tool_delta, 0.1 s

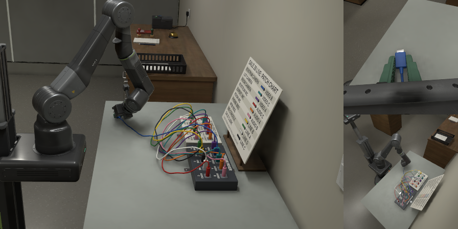R -208 786 1791, -43 62 66, 83 0 55, 20. Base. Camera 1664, 2 39 92, 100 -6 0

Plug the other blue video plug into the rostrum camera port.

R502500498500500500480 B500500500
